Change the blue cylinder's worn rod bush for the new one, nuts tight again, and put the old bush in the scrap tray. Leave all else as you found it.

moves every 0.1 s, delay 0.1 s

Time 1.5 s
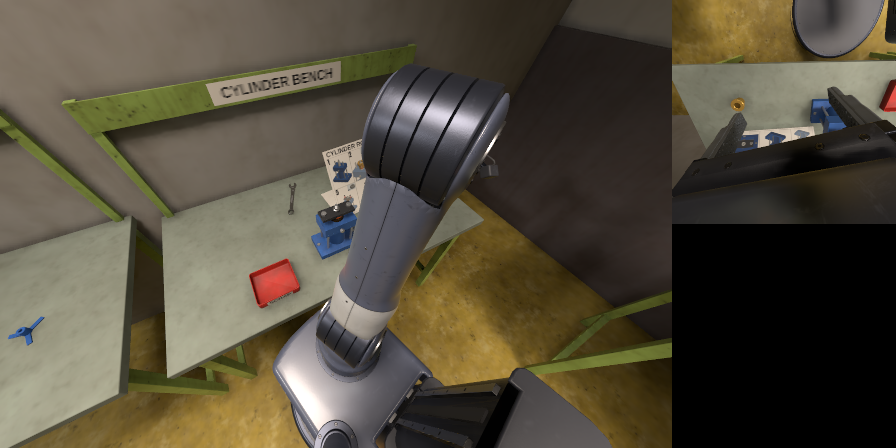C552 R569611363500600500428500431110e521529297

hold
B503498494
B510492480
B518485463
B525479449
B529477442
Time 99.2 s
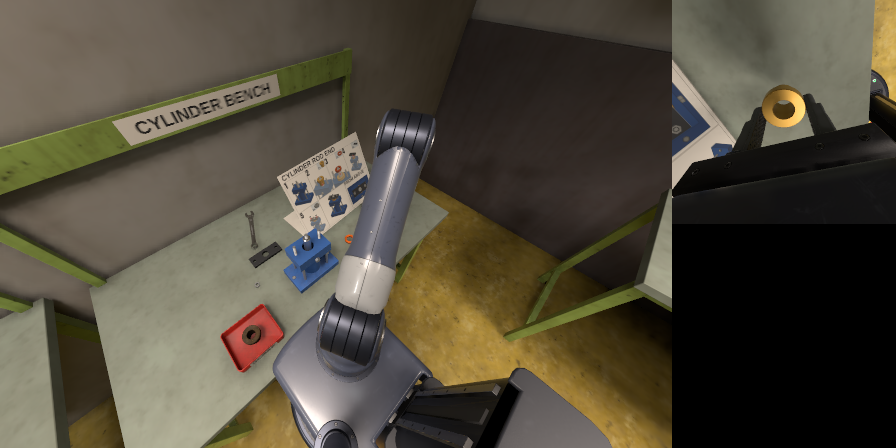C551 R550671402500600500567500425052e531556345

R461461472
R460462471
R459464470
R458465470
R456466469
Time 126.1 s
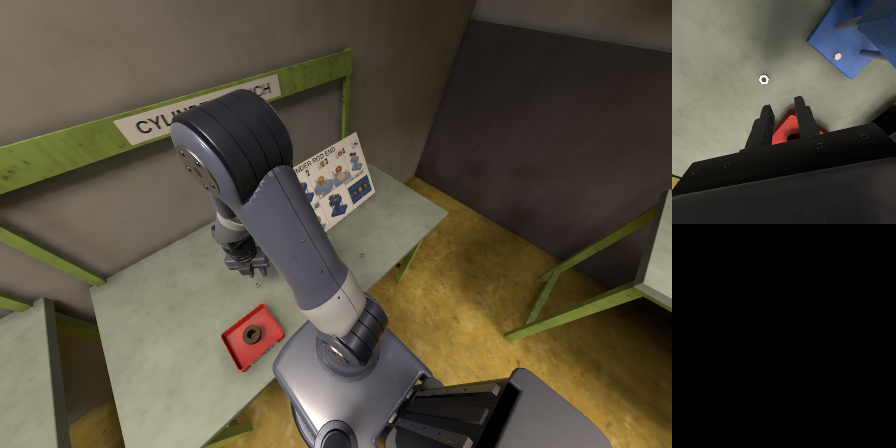C551 R436667331501600500599499511030e473534305

R483532506500485501500
R487527505500487501500
R492521504501490501500
R496516503501492501500
R499509501
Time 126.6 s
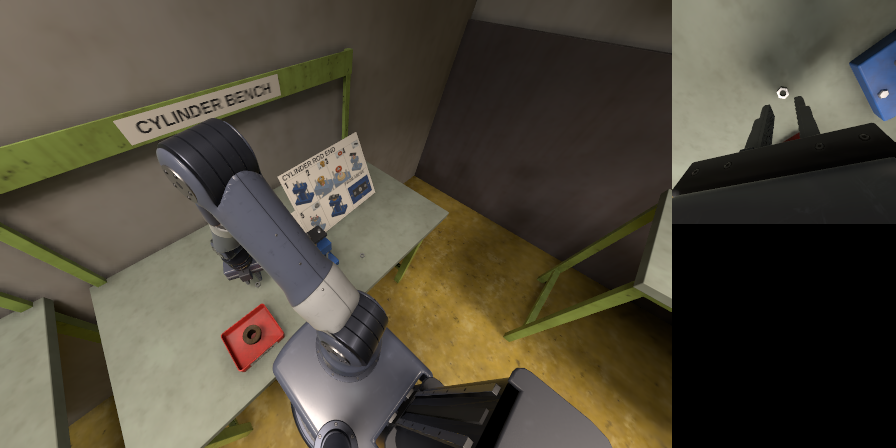C551 R428682334500600500593500535030e458546314

R500503501500499500500
R501500500
hold
R501500500
R501505501
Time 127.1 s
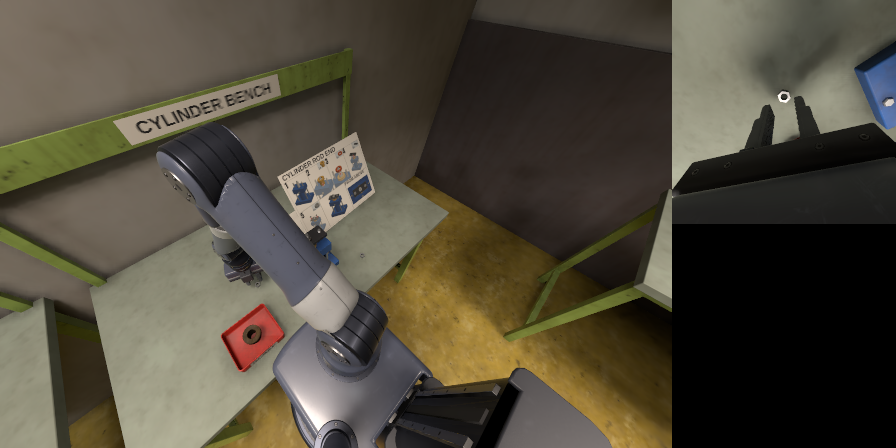C551 R428684334500600500593500538030e456548315

R501511501
R501513501
R501512500
R501511500
R500509500
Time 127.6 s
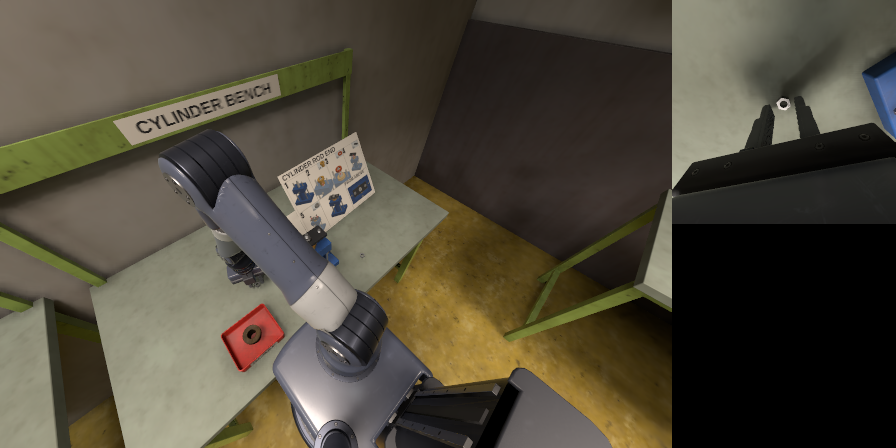C551 R428690334500600500593500538030e453552318

R501506500
R501504500
R501503500
R501503500
hold
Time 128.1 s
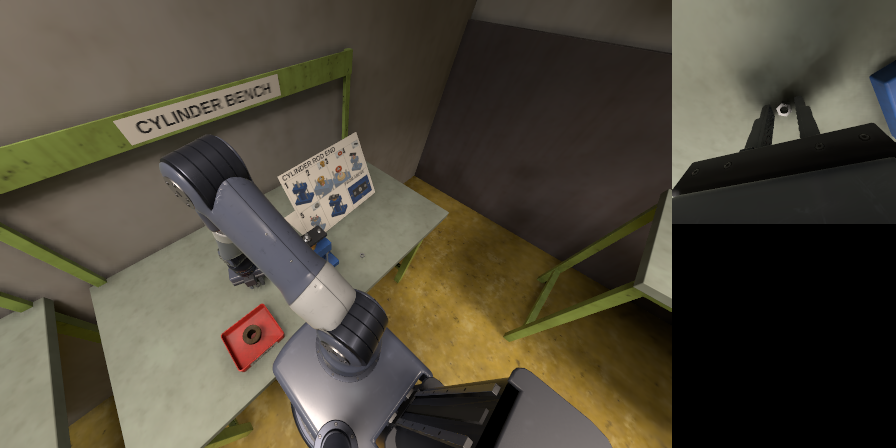C551 R428693335500600500593500538030e451554319

hold
hold
R501500499500501500470
hold
hold
hold
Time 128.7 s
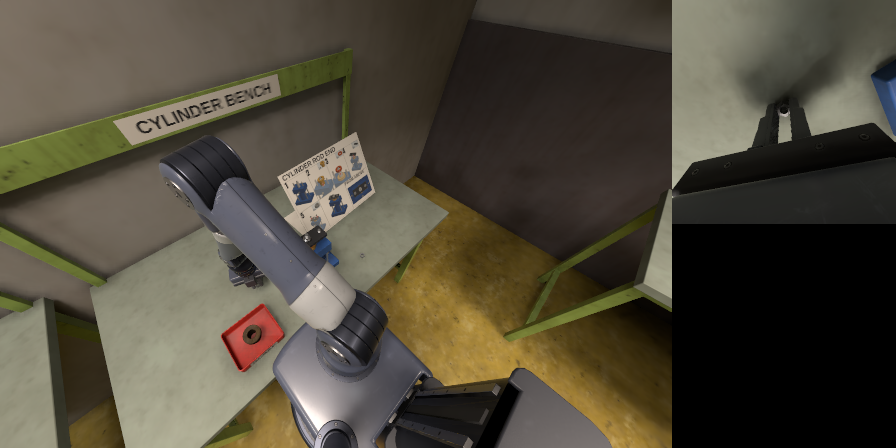C551 R428694334500600500593500537017e451555319

hold
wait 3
R501487501
R503474501500502500500
R507463501500504500500
R511458502500506500500
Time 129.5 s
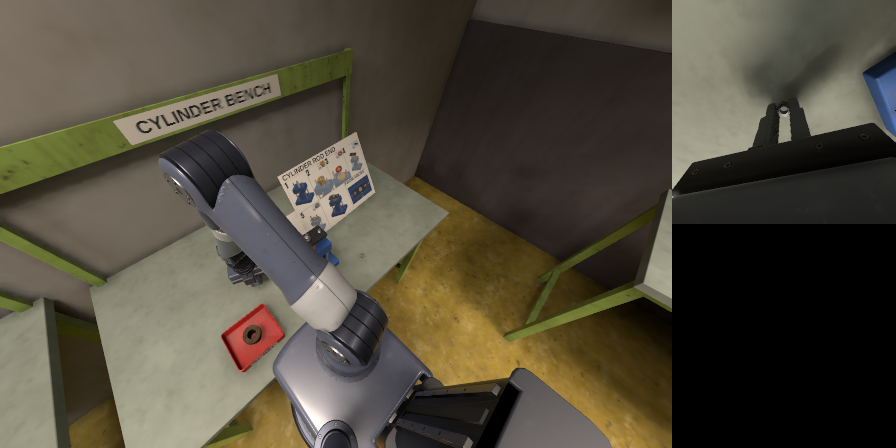C551 R429688335500600500593500536016e454551317

R517452503500507500500
R522449505500507500500
R527448506500507500500
R531450506499508500500
R533454507499508499500
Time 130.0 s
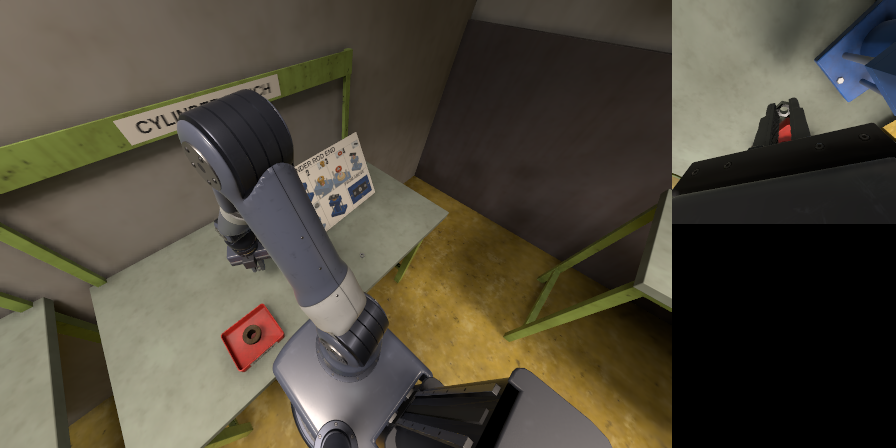C551 R438662337499600501597500524016e475533307

R533459507500507499500
R533464507500506499500
R532471507500506499500
R531478507500505500500
R529485507500504500500
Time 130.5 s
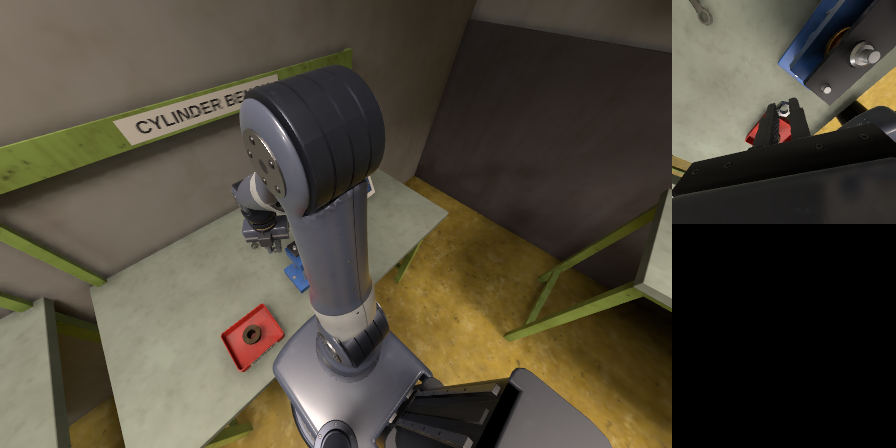C551 R456641340500600500599500511016e496525293

R525494506500504499500
R520503505500503499500
R512509503500502500500
R505510501
R502506501
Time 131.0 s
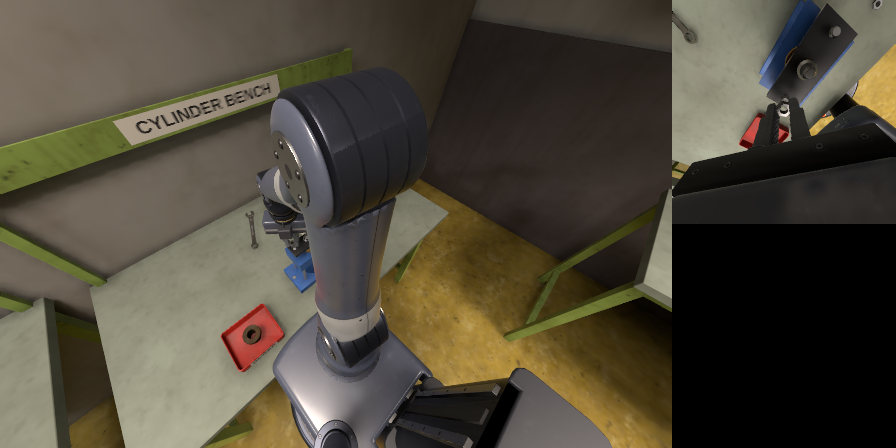C551 R467639343500600500600500505016e501524290

R501502500
hold
hold
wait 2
R500500501
hold
